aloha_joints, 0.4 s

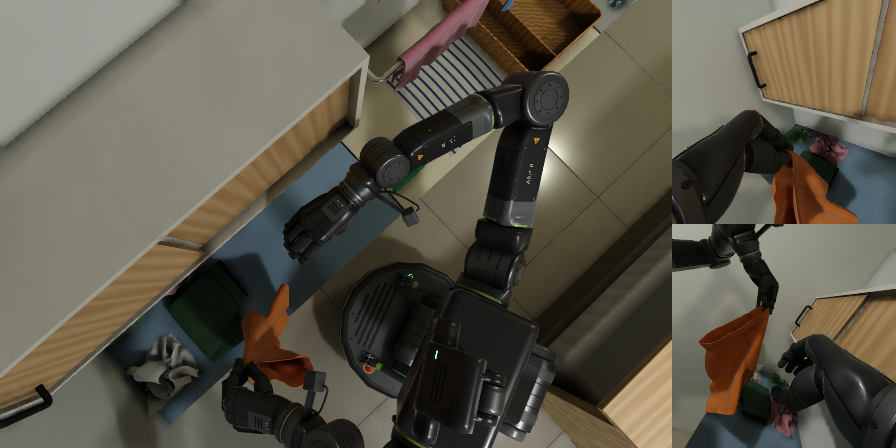R joints 156 63 -125 124 -24 24 145, 405 -83 337, 18 57 -80, 35 72 60, 29, tips 14 25 124, 21 69 125, 4 69 125, -13 70 122, -28 72 109. L joints 147 47 -83 126 84 -99 114, 416 147 399, 44 -27 -86, -82 -52 -25, 0, tips 15 -42 125, 21 -53 126, 4 -47 125, -12 -47 122, -28 -49 110. Torso joints 186. Base. Camera 339 -58 1179, 5 -11 -99, -90 -43 0
[2.569, 0.825, -1.446, 2.204, 1.462, -1.730, 1.989, 0.00, 0.015, -0.042, 0.125, 0.021, -0.053, 0.126, 0.004, -0.047, 0.125, -0.012, -0.047, 0.122, -0.028, -0.049, 0.110, 2.722, 1.103, -2.173, 2.160, -0.418, 0.414, 2.536, 0.31, 0.014, 0.025, 0.124, 0.021, 0.069, 0.125, 0.004, 0.069, 0.125, -0.013, 0.070, 0.122, -0.028, 0.072, 0.109, 0.186, 0.000, 0.000, 0.000]

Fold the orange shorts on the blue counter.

[2.610, 0.749, -1.470, 2.166, 1.466, -1.841, 2.163, 0.00, 0.019, -0.074, 0.108, 0.019, -0.032, 0.117, 0.005, -0.038, 0.121, -0.012, -0.047, 0.122, -0.028, -0.049, 0.110, 2.746, 1.095, -2.186, 2.151, -0.460, 0.424, 2.628, 0.37, 0.015, 0.021, 0.124, 0.021, 0.072, 0.125, 0.004, 0.072, 0.125, -0.013, 0.073, 0.122, -0.028, 0.074, 0.109, 0.186, 0.000, 0.000, 0.000]
